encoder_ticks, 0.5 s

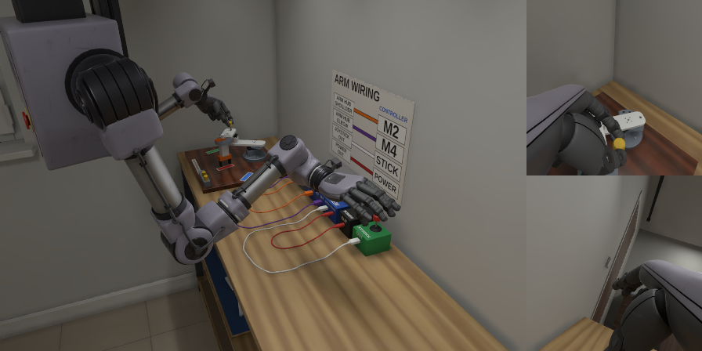R joints 10 -2 110 97 86 -106, 492 -411 218, 24 -70 -67, -12 -71 70, 96, tips 15 -12 123, 26 105 124, 5 106 125, -16 106 122, -40 102 103. L joints 11 29 106 21 -73 69, 568 399 190, 34 -47 -82, -67 -73 14, 3, tips 14 -34 124, 21 -58 125, 5 -45 62, -12 -42 56, -28 -40 51. Torso joints 526. Base. Camera -112 -907 707, 48 75 -46, 83 -55 -4
2161,2020,3300,3150,3032,844,96,15,-12,123,26,105,124,5,106,125,-16,106,122,-40,102,103,2171,2373,3256,2291,1216,2830,3,14,-34,124,21,-58,125,5,-45,62,-12,-42,56,-28,-40,51,526,0,0,2048

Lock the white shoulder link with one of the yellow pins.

2161,2020,3301,3152,3033,844,96,15,-12,123,26,105,124,5,106,125,-16,106,122,-40,102,103,2407,2247,2890,2214,1328,2689,0,19,-48,120,20,-43,119,5,-45,62,-12,-43,56,-28,-41,50,526,0,0,2048
